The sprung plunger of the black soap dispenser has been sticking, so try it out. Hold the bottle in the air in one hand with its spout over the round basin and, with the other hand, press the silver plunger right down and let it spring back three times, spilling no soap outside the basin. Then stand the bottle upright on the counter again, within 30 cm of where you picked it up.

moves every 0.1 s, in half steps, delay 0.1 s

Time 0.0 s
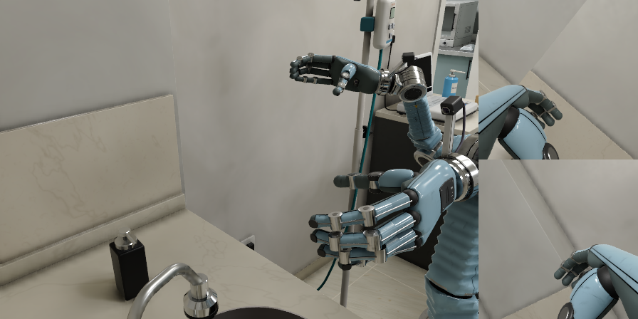C523 R547561504427522435432468565108t516523626i525655627m507655627r489656622l472656603e643625535 L529569365409519538539502592108t516477626i525345627m507345627r489344622l472344603e581636372

hold
R493502495 L499496502497502501500
R482504491501498498500 L495492507493504502500
R465506485499494496500 L492486512487508502500
R450508480500492494500 L487478519480512501500
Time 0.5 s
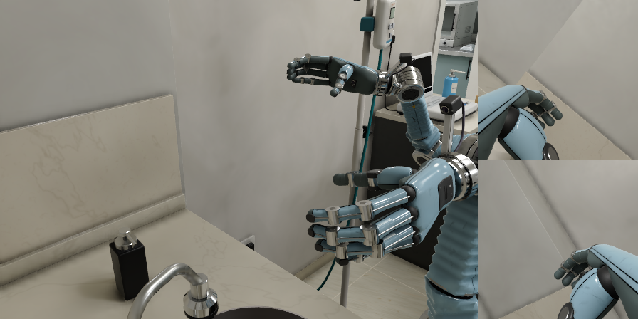C523 R542562502429523433430469564108t516523626i525655627m507655627r489656622l472656603e640624535 L528567367410520540542508591108t516477626i525345627m507345627r489344622l472344603e581636371

R437510475501492492500 L485472524476516502500
R429512472501490492500 L484470526473518503500
R425514471499490491500 L482468526471520504500
R422514470500490489500 L482468527471520504500
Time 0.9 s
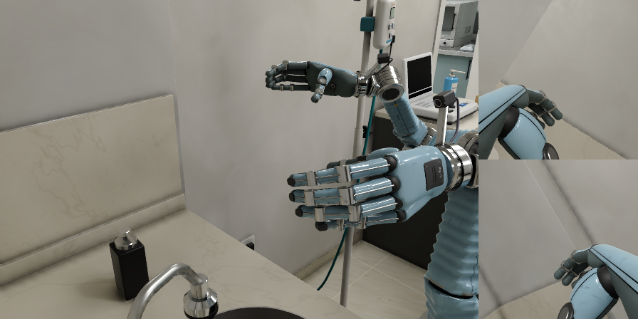C523 R528565496436527428423474558108t516523626i525655627m507655627r489656622l472656603e630618535 L525561373416528546553526581108t516477626i525345627m507345627r489344622l472344603e579633367

R420514467501490490500 L482468527473518503500
R420514467501488490500e437482480 L484466528473518503500e489478473
R420514467500488489500 L484466528471520504500e489476471
R420514467500490489500 L482468527471520504500e489476473
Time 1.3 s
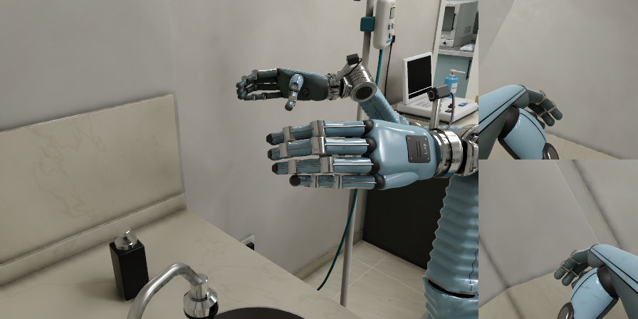C523 R511568489445533423416480551108t516523626i525655627m507655627r489656622l472656603e617613531 L521555380422536551562543565108t516477626i525345627m507345627r489344622l472344603e577628362

R420514469501490492500 L482468527473518505500
R420514469501490492500 L484466528473518505500
R420514467500490489500 L484466528473520503500
R419514467500490489500 L484468528473520503500
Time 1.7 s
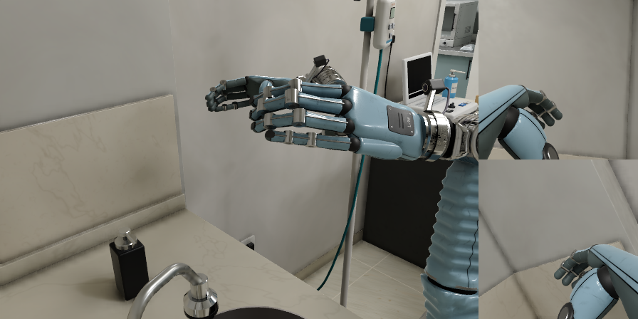C523 R493572482455537419411487543108t516523626i525655627m507655627r489656622l472656603e603609524 L517548386428546553569557545108t516477626i525345627m507345627r489344622l472344603e574622357

R419514467501490492500 L484466528473518505500
R420514467501490492500 L481466529471518504500
R420514467499490491500 L481468529471518503500
R420514467500490489500 L483468530473518503500
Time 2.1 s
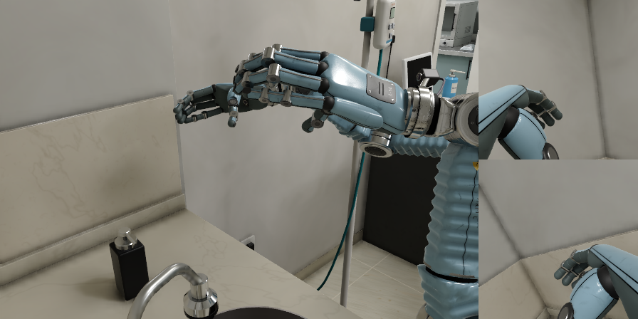C523 R476575475465540415407493535108t516523626i525655627m507655627r489656622l472656603e590602513 L513541392434556551572566521108t516477626i525345627m507345627r489344622l472344603e571613353

R426514469501492492500 L483466530473520505500
R433512474501494492500 L483466530471520504500
R446510479500494494500 L483468530471518504500
R462506482501496496500 L482468532473518505500
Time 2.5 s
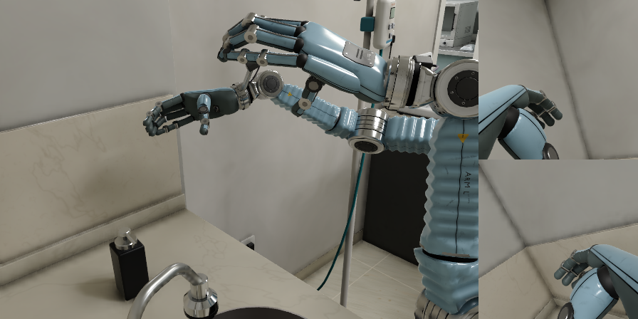C523 R462578469474542413404499528108t516523626i525655627m507655627r489656622l472656603e579592498 L509535399440565547572569496108t516477626i525345627m507345627r489344622l472344603e569603351

R478504490501500498500 L485468531475518504500
L485470529475516504500
R498500499 L487476523480512503500
L492482516487510502500
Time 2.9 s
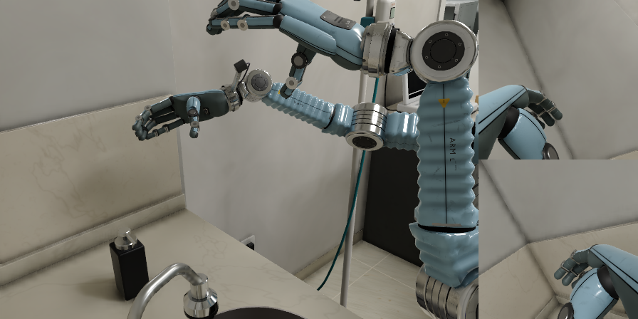C523 R459579467474542413404500528108t516523626i525655627m507655627r489656622l472656603e577589494 L506529405444572541569568475108t516477626i525345627m507345627r489344622l472344603e568592351

L497490509493506502500
hold
hold
hold
hold
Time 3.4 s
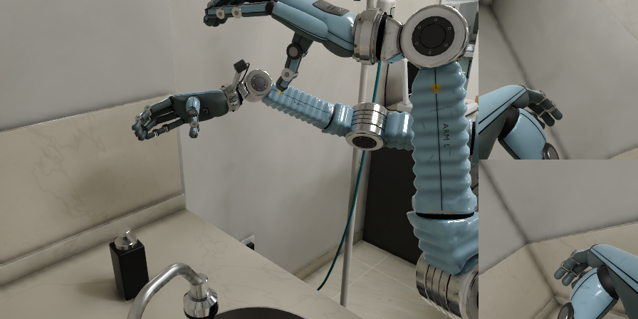C523 R459579467474542413404500528108t516523626i525655627m507655627r489656622l472656603e577589493 L505528406445573540567568471108t516477626i525345627m507345627r489344622l472344603e568590351

Le503498492
Le510482459
Le519468435
R502500501 L501500498e529460425
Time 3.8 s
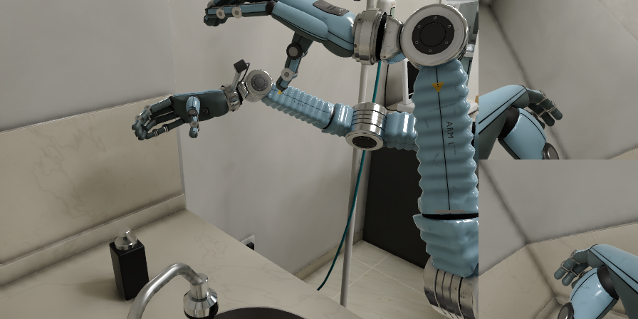C523 R459579467474542413404500528108t516523626i525655627m507655627r489656622l472656603e577590493 L505528406445573540568568471108t516477626i525345627m507345627r489344622l472344603e570587344

Le534452429
Le535452438
Le537448445
Re498500499 Le541444451
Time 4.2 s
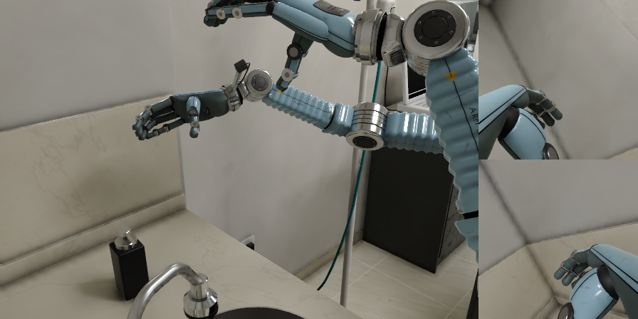C523 R459579467474542413404500528108t516523626i525655627m507655627r489656622l472656603e578589494 L505528406444573540568568471108t516477626i525345627m507345627r489344622l472344603e578576330

R501498498 L501498498500500500500e543442456
L503498499e543444464
Le539446474
Le540448478
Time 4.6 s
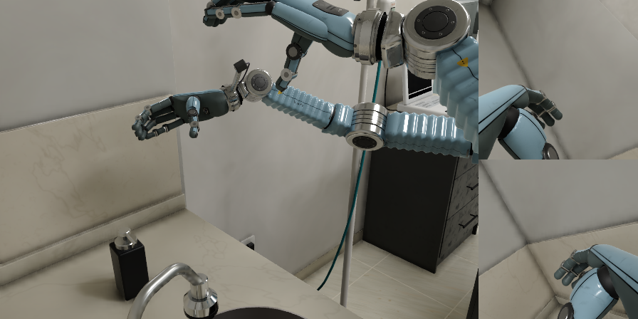C523 R459579467474542413404500528108t516523626i525655627m507655627r489656622l472656603e577589493 L505528406444573540568568471108t516477626i525345627m507345627r489344622l472344603e587564322

R502500501 Le540448483
Le538450488
Le536452494
Le532454499
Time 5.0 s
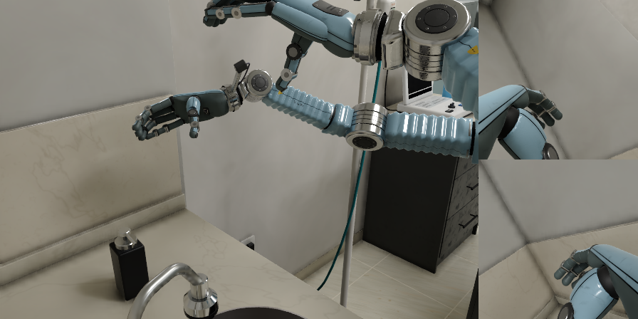C523 R459579467474542413404500528108t516523626i525655627m507655627r489656622l472656603e578589494 L505528406444573540567568471108t516477626i525345627m507345627r489344622l472344603e595553320

Le532456501
Le530456504
Le530458506
Le529462508
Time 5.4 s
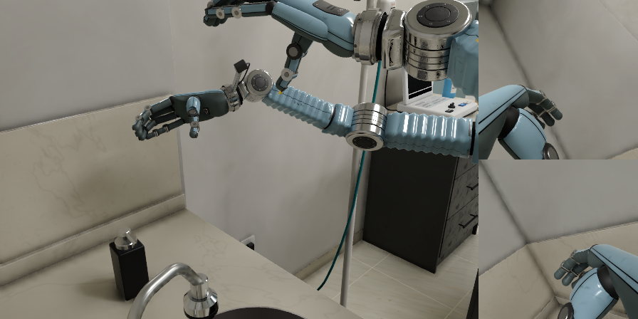C523 R459579467474542413404500528108t516523626i525655627m507655627r489656622l472656603e578589494 L505528406444573540567568471108t516477626i525345627m507345627r489344622l472344603e602544320

L501500498
hold
hold
hold
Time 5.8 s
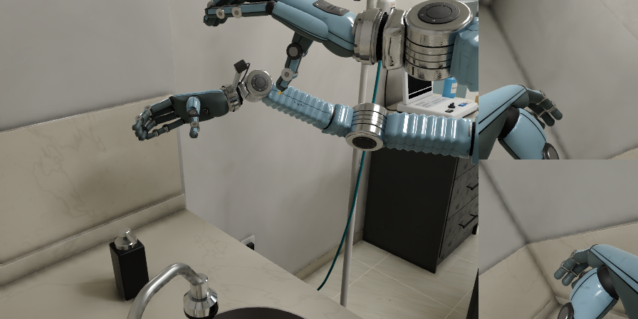C523 R459579467474542413404500528108t516523626i525655627m507655627r489656622l472656603e577590494 L505528406444573540568568471108t516477626i525345627m507345627r489344622l472344603e604541321

hold
L500502500
R500506500 L500508500e494512498
R500518500e499514504 L499518502e487530495
R497530501e499526510 L497528501e480548495
R497538501e498536516 L498536499e479560494
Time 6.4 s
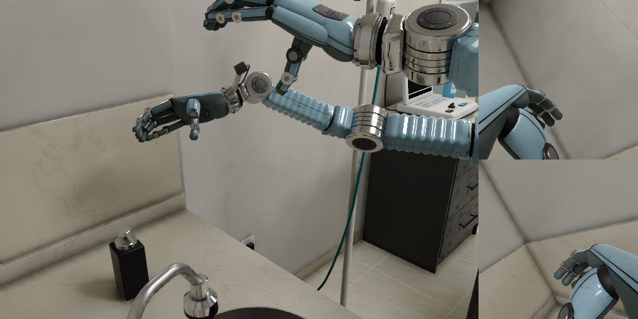C523 R459582467474542413404500528108t516523626i525655627m507655627r489656622l472656603e577593495 L505530406444573540568568471108t516477626i525345627m507345627r489344622l472344603e601547320

R500546500e498546518 L498544499e477566494
R500548500e500548519 L499550502e477566492
R502546501e498546516 L500546500e481560493
R502538501501500498500e497540514 L500536500501500498500e484550496
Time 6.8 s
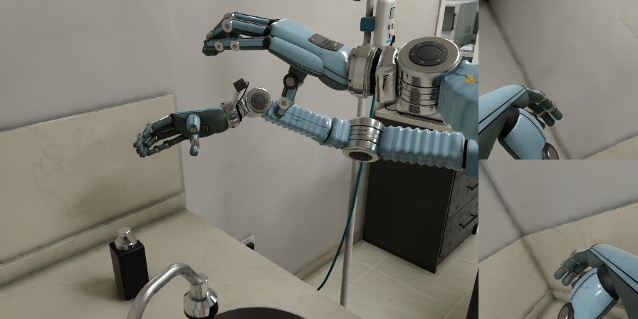C523 R459593467474543413404500528108t516523626i525655627m507655627r489656622l472656603e577603499 L505541406444573540568568471108t516477626i525345627m507345627r489344622l472344603e596561318

R500534500e495538513 L500534500e486548497
R500538500e496542516 L500540500e484554496
R500542500e496546516 L498542499e482556496
R500538500e496544516 L500538500e484552496
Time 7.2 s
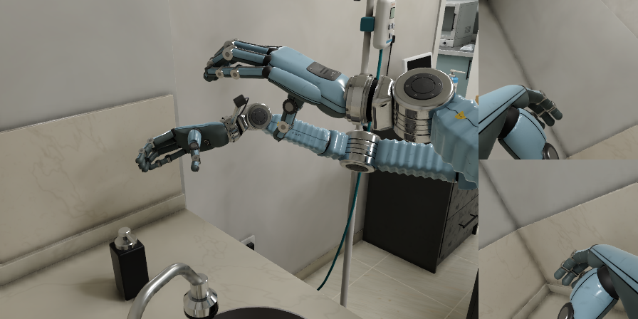C523 R459601467475543413404501529108t516523626i525655627m507655627r489656622l472656603e576612502 L504550406445573540568567471108t516477626i525345627m507345627r489344622l472344603e593573318

R502540501e496544516 L502540501e484554496
R501540498e496544516 L502540501e484552496
R500538500e496542516 L500538500e484550498
R500536500e495542515 L500536500e484550498
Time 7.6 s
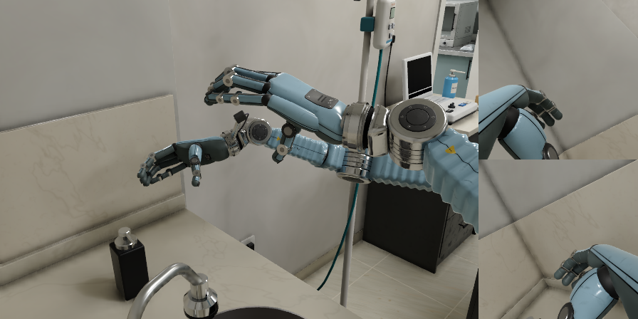C523 R458610467474543413404501529108t516523626i525655627m507655627r489656622l472656603e576622505 L504559406445573540568567471108t516477626i525345627m507345627r489344622l472344603e589584317

R502542501e496546518 L502542501e482556498
R502542501498498499500e496546516 L502542501e482556498
R500540500e496544516 L500542500e482552498
R503538499e496544516 L500540500e482552498
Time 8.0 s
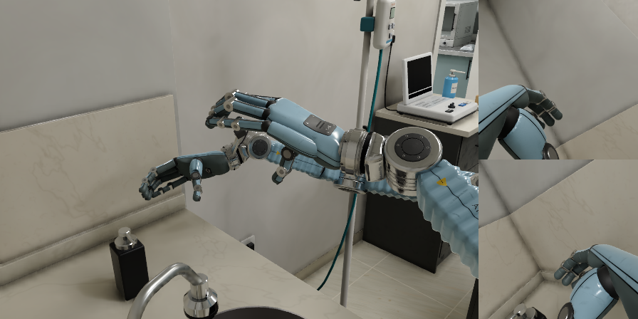C523 R458619468475542413404501528108t516523626i525655627m507655627r489656622l472656603e575632509 L504568406445573540568567471108t516477626i525345627m507345627r489344622l472344603e586596316

R503536499500500500500e496542516 L500536500e481550500
R500534500e495540515 L502534501e481548500
R502540501e495544515 L504540501e479554499
R503538499e496542516 L502538501e479554499
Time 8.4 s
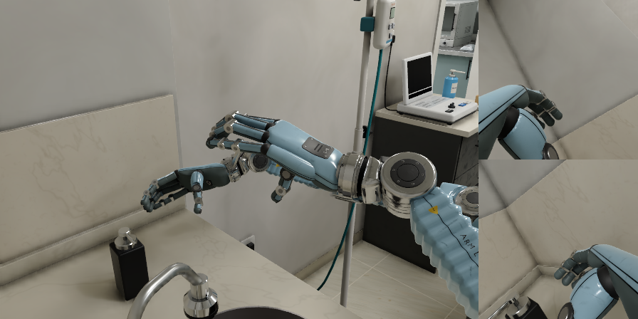C523 R458628467475542413404501528108t516523626i525655627m507655627r489656622l472656603e574641512 L504576406445573540568567471108t516477626i525345627m507345627r489344622l472344603e581607316

R502536501e496540516 L503536499e478552501
R503534499e495540515 L504536499e478554501
R502534501e495540515 L503536499e475556504
R503526499e495538515 L504528499e473554505
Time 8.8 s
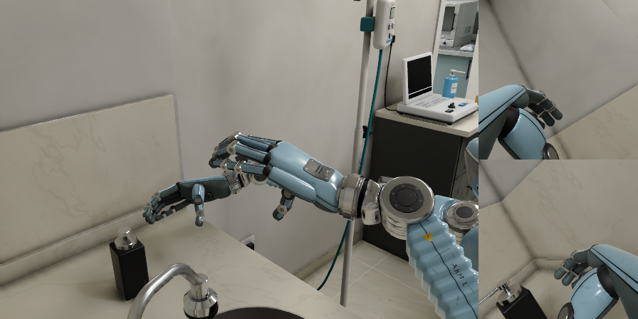C523 R459636467475542413404501528108t516523626i525655627m507655627r489656622l472656603e573650516 L504585406445573540568567471108t516477626i525345627m507345627r489344622l472344603e577619316

R504514499499500502500e496528511 L506518500e474544508
R504506499e499514508 L506508502499500502500e480530508
R504496499 L506500502e488516504
R503500499
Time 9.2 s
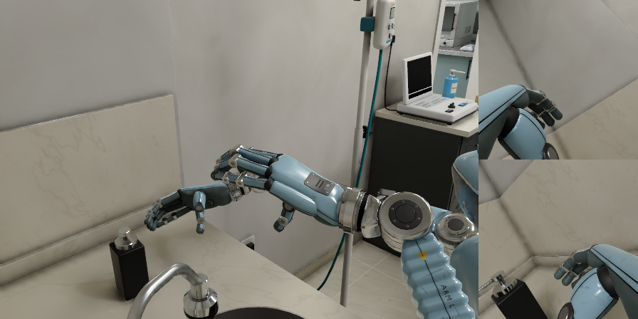C523 R459639467474542413404501528108t516523626i525655627m507655627r489656622l472656603e572653518 L505588406444573540568568471108t516477626i525345627m507345627r489344622l472344603e572626318

hold
hold
hold
R489504494502500501500 L497490501500496500500
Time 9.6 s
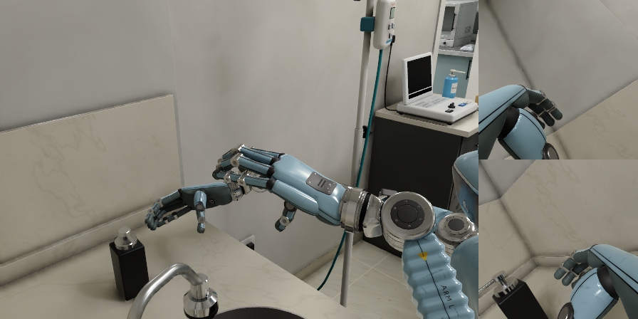C523 R459639467475542413404501528108t516523626i525655627m507655627r489656622l472656603e573653518 L505588406444573540568568471108t516477626i525345627m507345627r489344622l472344603e572626318

R478506486 L495476502499490502500
R459512477500498500500 L491462507499482502500
R444518467 L488446510497476501500
R437518463 L485440514497472501500
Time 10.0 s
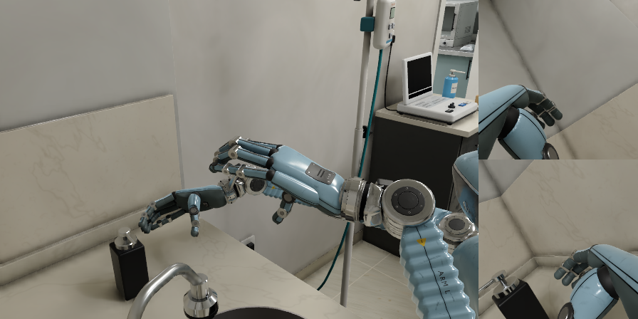C523 R453641463476542413404500527108t516523626i525655627m507655627r489656622l472656603e566653510 L504581407440573534570568477108t516477626i525345627m507345627r489344622l472344603e568620325

R439516463501500503500 L485442512499472502500
R453512472 L491454507499478502500
R468510482 L494468504499486502500
R486504491 L497484503
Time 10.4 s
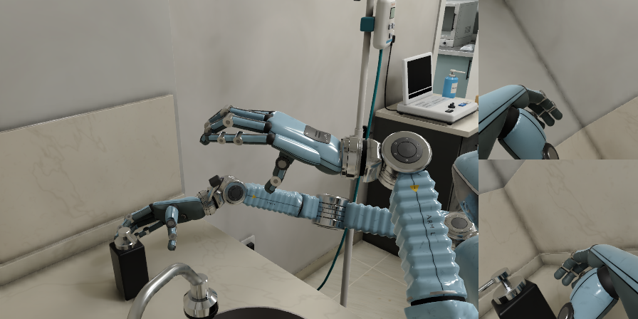C523 R441644456476543413403499526108t516523626i525655627m507655627r489656622l472656603e559652497 L500570408435573521573568490108t516477626i525345627m507345627r489344622l472344603e564612337

L499496502499498502500
R500500500
hold
R499502497
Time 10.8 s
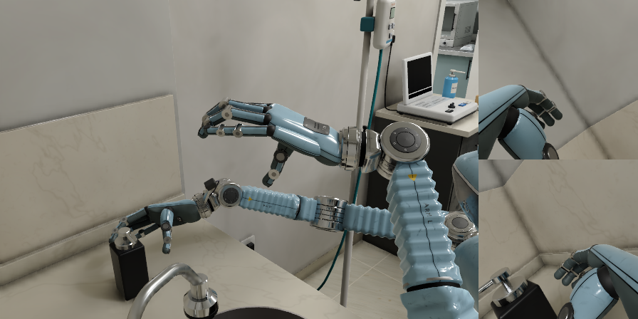C523 R440644456475543413404499527108t516523626i525655627m507655627r489656622l472656603e558652497 L500569409434572521572568490108t516477626i525345627m507345627r489344622l472344603e564611337

R495506490
R491512478
R484520460
R481526446
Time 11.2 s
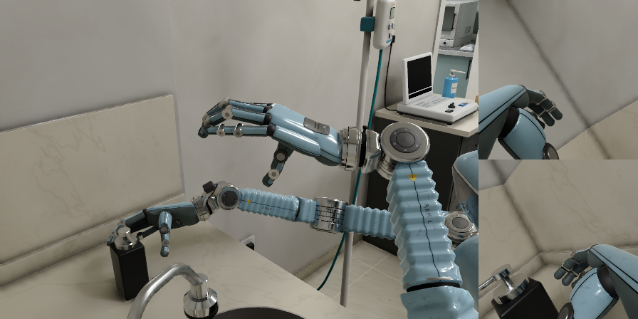C523 R438646453475543413404499527108t516523626i525655627m507655627r489656622l472656603e557652493 L500569409434572521572568490108t516477626i525345627m507345627r489344622l472344603e564611337

R484522450
R490516462
R496508482
hold
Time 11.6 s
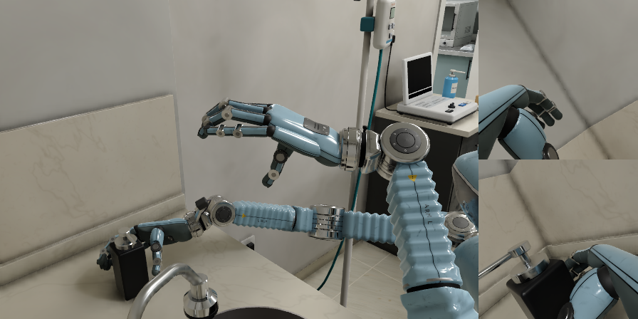C523 R435651443476543413404499527108t516523626i525655627m507655627r489656622l472656603e555653487 L500569408434572521572568490108t516477626i525345627m507345627r489344622l472344603e564611337

hold
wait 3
R501498503
hold
hold
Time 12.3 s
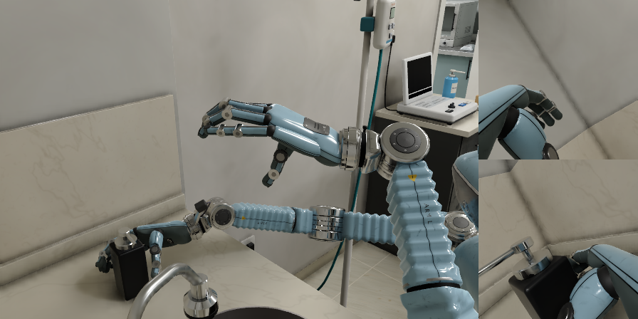C523 R435651443475543413404499527108t516523626i525655627m507655627r489656622l472656603e555653487 L500569409434572521572568490108t516477626i525345627m507345627r489344622l472344603e564611337

hold
R500504489t500505500i500495500m500495500r500495500l500497502
R498508482
R497506486t500505500i500495500m500495500r500495500l500497502
Rt500504501i500495500m500495500r500495500l500493501
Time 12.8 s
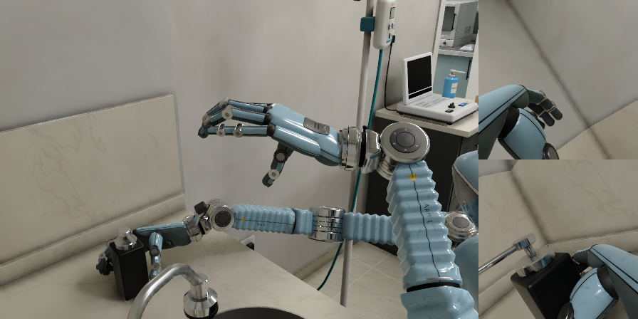C523 R435652441475543413404499527106t516528626i525650627m506650627r489651622l472653605e554653485 L500569408434572521572568490108t516477626i525345627m507345627r489344622l472344603e564611337

Rt500504502i500495500m500495500r500495500
Rt500504500i500495500m500495500r500495500l500495500
R503500499t500506499i500495500m500495500r500495500l500496499
Ri500495500m500495500r500495500l500495500 Lt501499500i500499500
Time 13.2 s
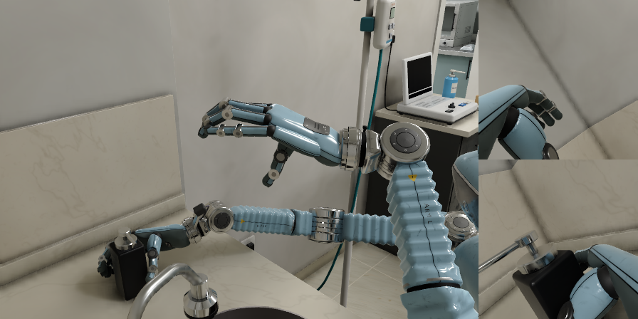C523 R435652440475543413404499527095t516532629i525643627m506644627r489644622l472644606e554653485 L500569408434572521572568490108t516477626i525345627m507345627r489344622l472344603e564611337

Rt500503499i500495500m500495500r500495500l500495500 Lt523487502i501488495m500493500r500498500
Rt500498501i500495500m500495500r500499500l500495500 Lt553455492i502476488m500473495r499487496l498497497
Ri500495500m500499500l500495500 Lt560426468i503460469m499458484r496473489l494494494
Ri500495500m500501500l500496500 Lt531412443i503465466m498457477r494463477l488486484
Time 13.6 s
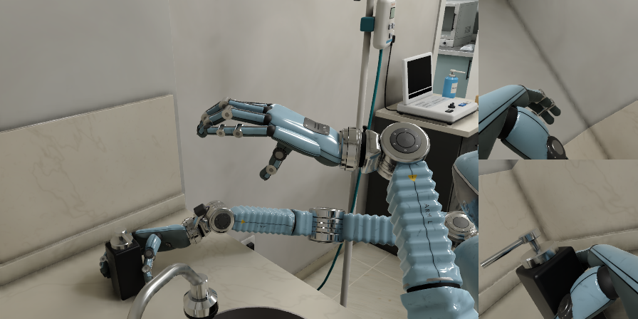C523 R435652440475543413404499527089t516533628i525637627m506640627r489642622l473638606e554653485 L500569408434572521572568490108t558449625i526325618m507325625r488335620l471344603e564611337

Ri500495500l500495500 Lt491427444m498468473r494469476l486482475
R500498500i500495500l500496500 Lt477458466i501492488m499482480r495479477l489484477
Rt500502500i500499500m500499500r500499500l500501500 Li500499499m500495492r498493491l495495491
Rt500503500m500498500 Lt496501503i494514519m499514516r499502502l498498496
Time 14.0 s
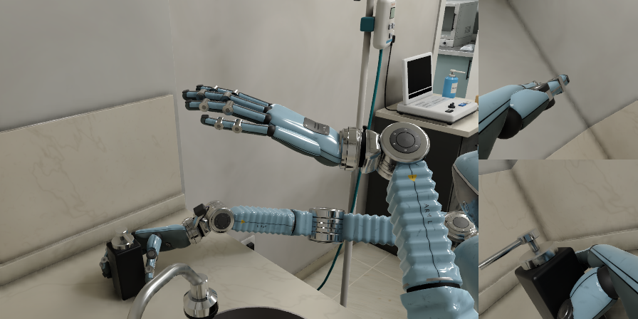C523 R435652440475543413404499527089t516531629i525632627m506641627r489642622l473632607e554653485 L500569409434572521572568490057t565364563i529296588m505284595r481296591l457326580e564611337

Rt500503499l500502500 Lt496514514i488554542m499567542r501532529l501515517
Rt500503498 Lt488528521i491594539m501623518r506599534l509558534
Ri500499500m500499500 Lt474540517i496590516m503621471r509629487l519600510
Lt468541507i500555498m502571452r508595451l519590467
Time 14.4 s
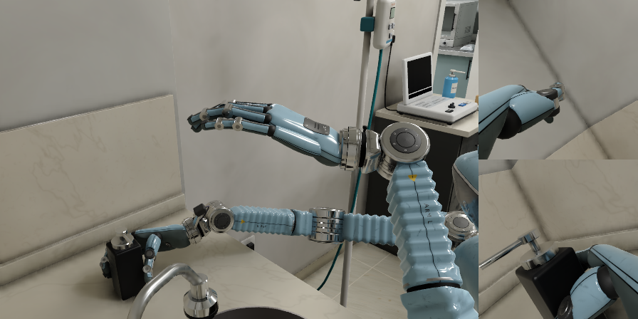C523 R435652440475543413404499527088t516532627i525634627m506639627r489642622l473635607e554653485 L500569409434572521572568490000t555382580i518373634m505388630r485370629l460368611e564611337

Lt476528501i500519496m501521470r504537454l521546454
Lt487514498i500505498l506511470
Lt495506499i500503499m500501497r500501496l499503490
Rt500505501i500496501 Lt497503499i501502499m500501497r500501494l500501495
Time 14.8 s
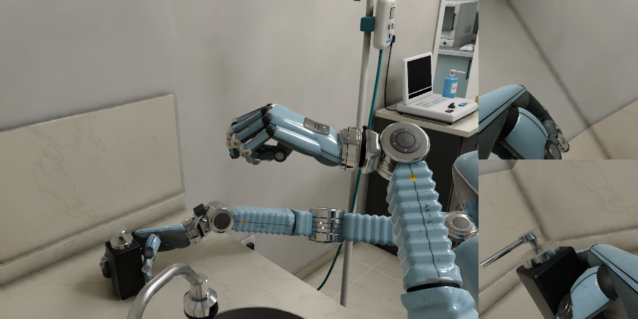C523 R435652440475543413404499527088t516532626i525634627m506639627r489642622l473635607e554653485 L500569409434572521572568490000t525417583i518408628m507430588r491436577l479439566e564611337

R502490501t501513502i499490501m500495500r500497501 L500500500
R502476501t501522503i499484501m500491500r500495501 L497504501m499501497
R505452498500498500500t501523503i499482501m500490501r500494501 L495508502m499501497
R513428492m500491500 L495510502m500501497
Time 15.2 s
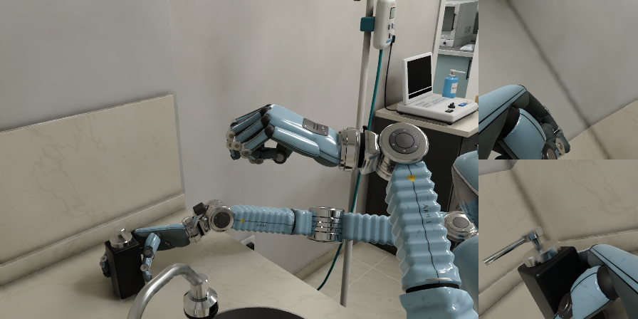C523 R435648440476543413404500526080t516539628i524633627m507638627r488642622l473635607e554651485 L499570409434572521572568490000t523419582i519410628m506431585r491437572l479440563e564612337

R533422484503494503500i499482501r501493501 L496508501m500501497
R556436475506490506500i499481501 L496508501i501500500m500500498
R571454468508486507500 L497512501
R577464462508484507500 L497520501
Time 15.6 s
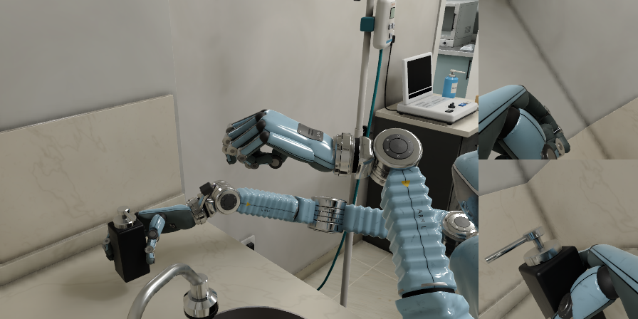C523 R443636436479545413402496522079t516540629i524633626m507637627r488642622l473635607e557647493 L498572409434572521572568490000t523419582i520410628m506431582r491437572l479440563e563614337

R581468459507482509500e518512545 L498526499i499500500
R583468459507482509500 L498526499e502510488
R582468461508482507500 L497524501m501500500
R582466461508482507500 L500524500i499500500
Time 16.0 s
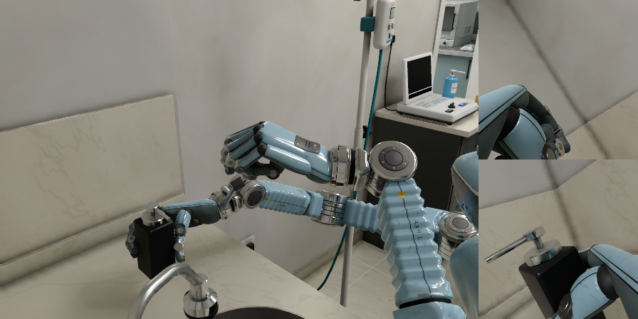C523 R463629427487549414401488508078t516540629i524633626m507637627r488642622l473635607e561648502 L496578409434572521572569490000t523419582i519410628m506431582r491437572l479440563e563616334

R583470459508482507500 L500524500
R580470461508482507500 L500518500
R580466461507484509500 L502512501
R577468462507484509500 L504510499
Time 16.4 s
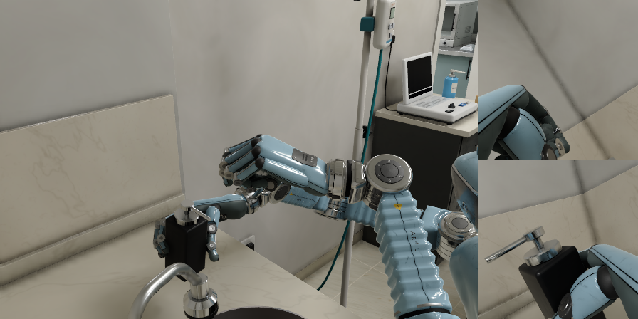C523 R480623418494554416402483496078t516540629i524633626m507637627r488642622l473635607e564646506 L496583409434572521572569490000t523419582i519410628m507431582r491437572l479440563e563619333

R567474469506486506500 L503510499m499500500
R548480479505488504500t499517500i500482501 L502510501
R527486489 L502508501i501500500
R512492496502496501500 L500504500
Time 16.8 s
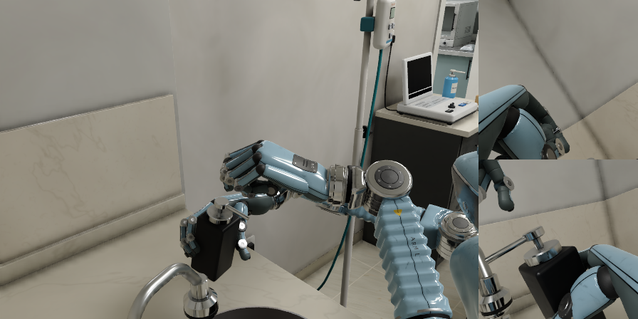C523 R490619414498556417403479488079t515539628i524633626m507637627r488642622l473635607e565644508 L496585409434572521572569490000t523419582i519410628m507431582r491437572l479440563e563620332

hold
hold
hold
hold
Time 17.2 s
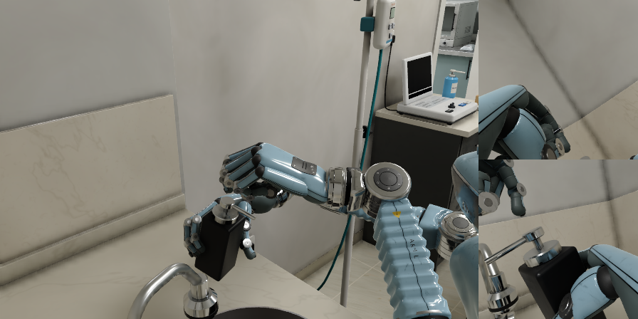C523 R491619413499557418403480487080t515538628i524633626m507637627r488642622l473635607e565644508 L496585409434572521572568490000t523419582i520410628m507431582r491437572l479440563e563620332

Li499500500m501500500
R501496498 L504498499
hold
R503496499 L504498499
hold
Rt502519501m499492499
hold
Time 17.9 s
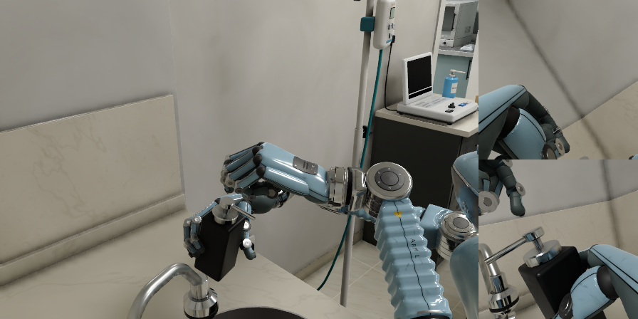C523 R491619413499557418403480487080t515538628i524633626m507637627r488642622l473635607e565644508 L496585409434572521572568490000t523419582i519410628m507431582r491437572l479440563e563620332

L500504500
L497510501
L495516502
L495518502
